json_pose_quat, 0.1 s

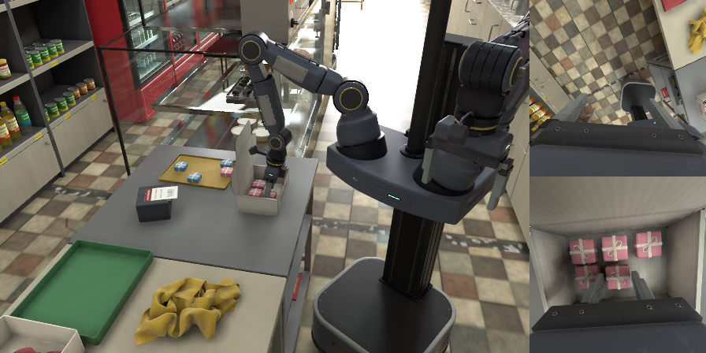R 228 -411 739, 10 -16 -98, -85 -53 0, 49. L 463 323 1209, 0 0 -100, 0 -100 0, 110. Base. Camera 1152 550 1661, -57 -61 -54, -71 70 -3
{"right": {"position": [0.228, -0.411, 0.739], "rotation": [0.047, 0.870, -0.484, 0.085], "gripper": 0.049}, "left": {"position": [0.463, 0.323, 1.209], "rotation": [0.000, -1.000, 0.000, 0.001], "gripper": 0.110}, "base": [0.000, 0.000, 0.000]}

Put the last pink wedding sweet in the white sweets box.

{"right": {"position": [0.226, -0.413, 0.774], "rotation": [0.047, 0.870, -0.483, 0.085], "gripper": 0.054}, "left": {"rotation": [0.000, -1.000, 0.000, 0.000]}}
